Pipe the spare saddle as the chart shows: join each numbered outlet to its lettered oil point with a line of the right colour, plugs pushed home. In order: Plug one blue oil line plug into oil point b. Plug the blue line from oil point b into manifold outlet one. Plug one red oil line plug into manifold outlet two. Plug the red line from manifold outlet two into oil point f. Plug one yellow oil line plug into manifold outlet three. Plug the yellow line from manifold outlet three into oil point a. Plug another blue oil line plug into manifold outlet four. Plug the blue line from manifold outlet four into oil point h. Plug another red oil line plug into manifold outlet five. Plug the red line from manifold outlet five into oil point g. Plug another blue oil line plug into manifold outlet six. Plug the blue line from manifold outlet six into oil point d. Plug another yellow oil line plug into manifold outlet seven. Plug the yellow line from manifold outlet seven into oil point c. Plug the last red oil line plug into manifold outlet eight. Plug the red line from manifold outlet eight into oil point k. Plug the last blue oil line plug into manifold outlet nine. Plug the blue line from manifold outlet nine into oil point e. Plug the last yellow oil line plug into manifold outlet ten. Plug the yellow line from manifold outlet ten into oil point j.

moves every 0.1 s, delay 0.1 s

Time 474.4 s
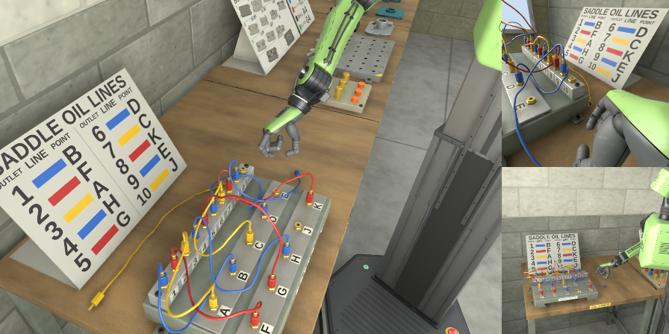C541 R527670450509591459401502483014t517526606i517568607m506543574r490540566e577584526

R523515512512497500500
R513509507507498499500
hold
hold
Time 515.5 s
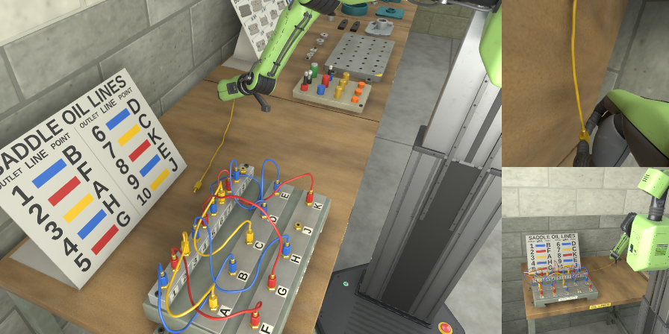C541 R491671542507547588404526493003t519532608i519556609m507545563r490542556e545576495

R501497529493488487500
R504498523492487487500
R508499520491487487500
R512498517490486487500
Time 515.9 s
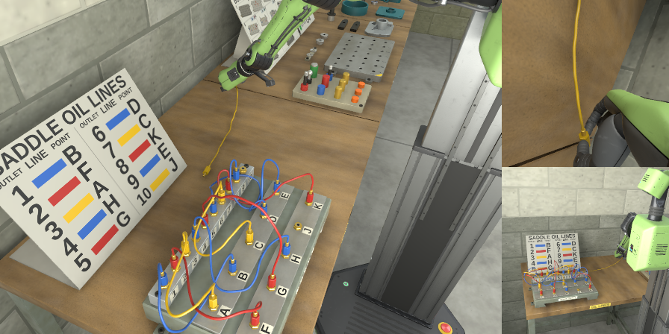C541 R491670555501554584414543473003t519532608i519556609m507545562r490543555e546574497

R516496515490486488500
R517495511491486490500
R517496506492486491500
R515496502493488493500
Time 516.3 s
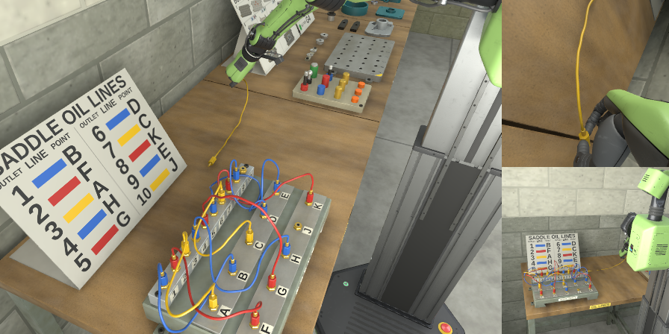C541 R497669562495565576431552450003t519532608i519556609m507545562r490543555e549576498

R512497500494491495500t500516488i504481487
R507498499t499512491i502485490
Rt499507494i502489494m500501499r500501499
R500500500500500500500r500501500
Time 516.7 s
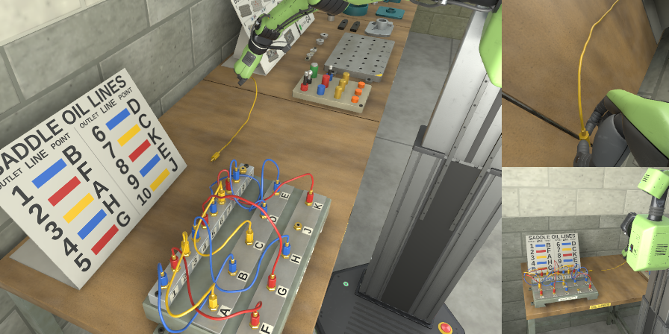C541 R501668562490572569442552437003t519532608i519556609m507545562r490543555e551577498

R500500500
Rm500500501
hold
hold
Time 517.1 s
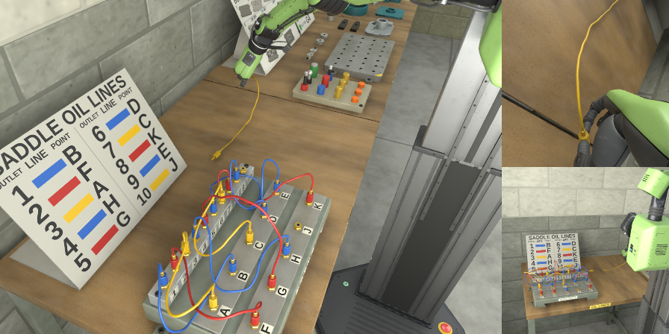C541 R501668562490572569442552437003t518532607i522556609m507546562r490544555e551577498

B500500498
B500500489
B500500474
R502500501 B500500465
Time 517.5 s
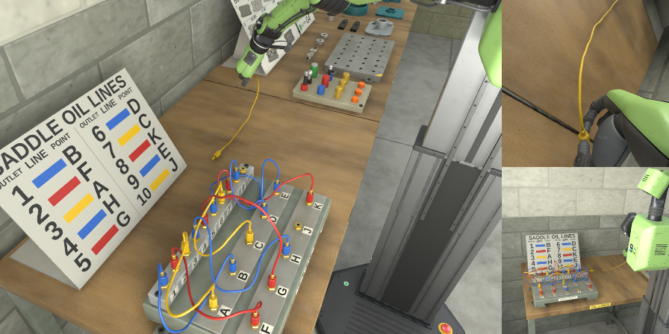C541 R504668565492572569441553439003t518532607i522556609m506546563r490544555e552577499

B500500471
hold
R498499498
hold
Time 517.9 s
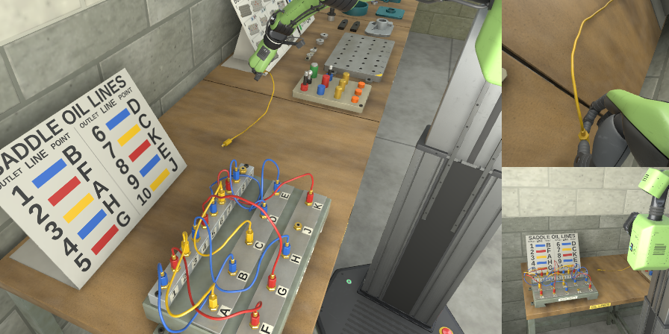C541 R515669574496572569437552443003t518532607i522556609m506546563r490544555e558577505

hold
hold
hold
R503502489494496498500
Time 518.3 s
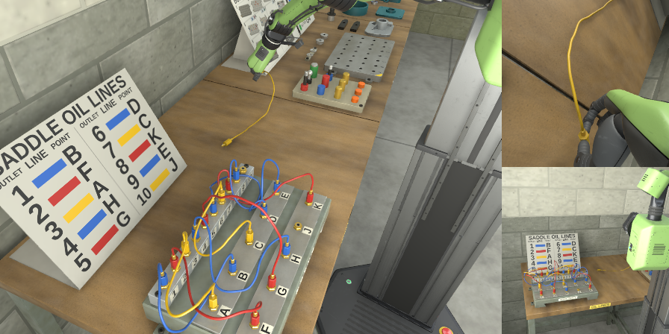C541 R514668573496572570437553443003t518532607i522556609m506546563r490544555e557577504

R506504477488493496500t501507494r500499500
R509505467483490495500
R513505460479488494500t501509493i499487492
R517505453476487494500t501511492i499486491
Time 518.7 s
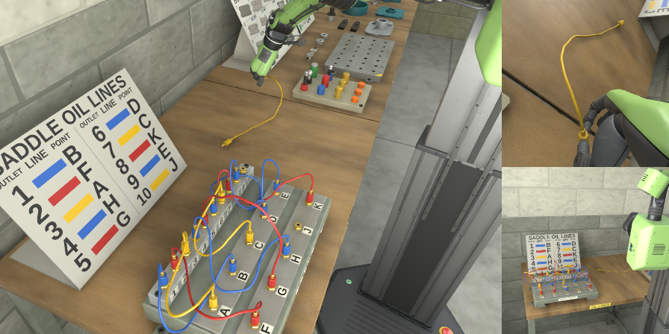C541 R516671562494584554448543427003t519532607i522556609m506546563r490543555e558577505

R519504448475486494500t501513491i500484490
R520502445474487495500t501515489i503482488
R521499444474487495500t501517488i503481487
R522498443474488496500t501518487i503480486
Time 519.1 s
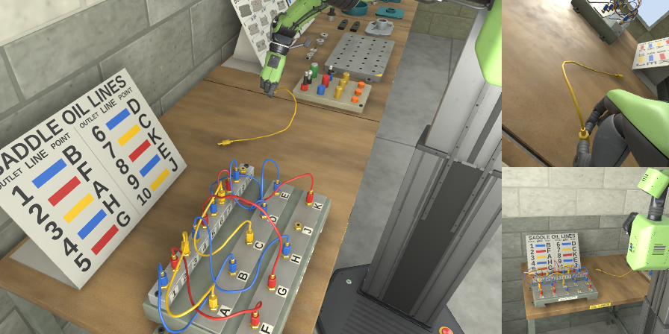C541 R524673539494598519467516407004t519532608i519556609m506546563r490543555e559577505

R523497443474490496500i504480486
R524497442474491496500
R523496442475492496500
R522494441476493496500
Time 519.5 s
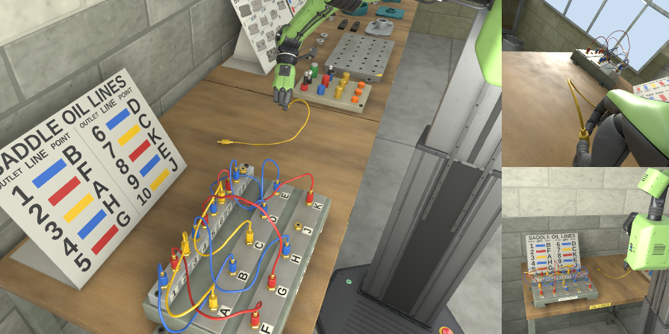C541 R534672514499598482481482403003t520532608i519556609m506546563r490543555e562578506

R522493441477493496500
R521493441479494496500
R520492441480495496500
R520491441481496496500
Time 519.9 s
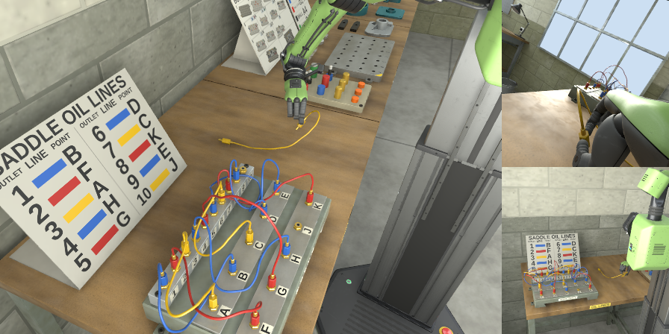C541 R543670488507588452488453412003t520532608i519556609m506546563r490543555e564579506

R519489441483497496500
R518488441485498495500
R517487440487498495500
R516487440489499495500
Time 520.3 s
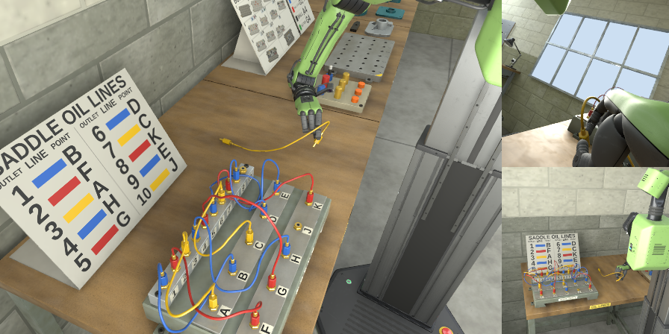C541 R552665462515573434488435425003t520532608i519556609m506546563r490543555e567580507

R515486439492500494500t500520486i505478484
R514485439494501493500
R513484439497502492500
R511484438500503491500
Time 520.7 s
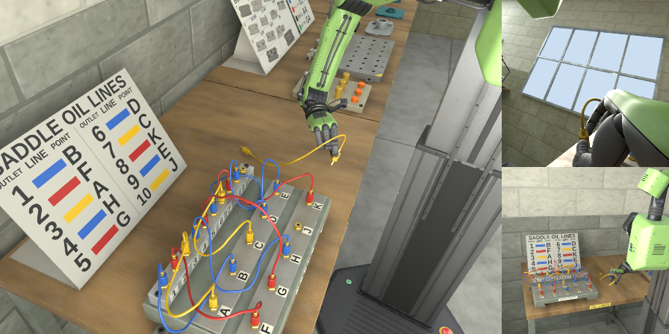C541 R558658436521564426481428433003t520532608i518556609m507546563r490543555e569581507

R508484438503505489500
R503485440505507487500
R499487444507510484500
R494491451509512482500
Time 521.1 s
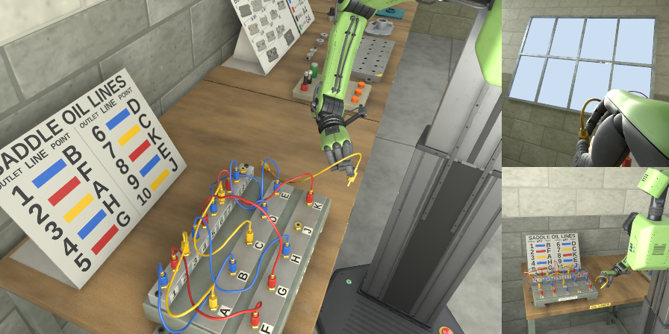C541 R561652410526563427464436432003t520532608i518556609m507546563r490543555e572584506

R490494457511514480500
R488498466511516479500
R487501474509518478500
R487504482508518478500
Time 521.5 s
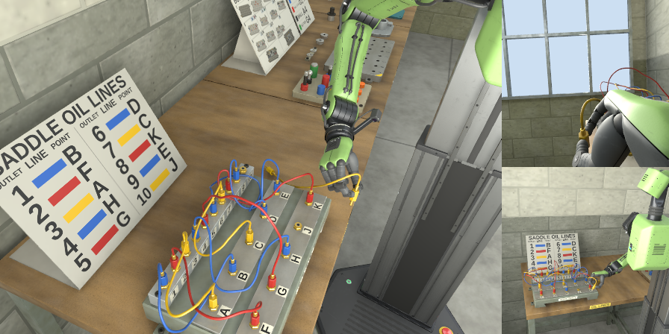C541 R557650394530566431434462435003t520532608i518556609m507546563r490543555e574590503

R486506487508518479500
R481507489506518479500
R475507490503517481500
R464510495503510488500t500519487i505479486
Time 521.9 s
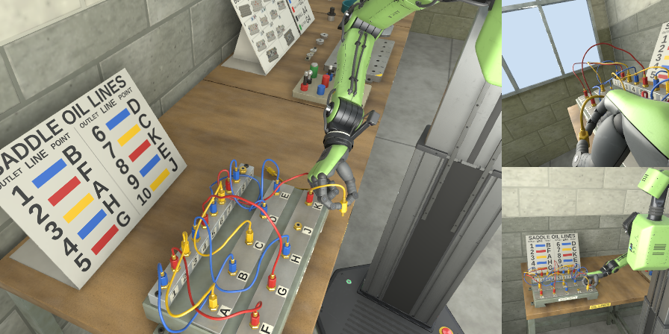C541 R550652388532562429412492454003t520532608i518556609m507546563r490543555e576596499

R455512501t500515491i504483490m500500499r500501500
R458511503502501500500t499510494i503487493
R468508503t499511493
R483504502i503486492
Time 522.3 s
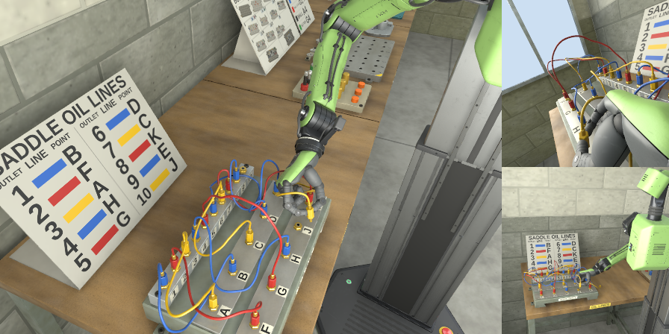C541 R533656388532562429409500459004t520532608i518556609m507546562r490544555e562595495

Rm500500501
hold
hold
hold
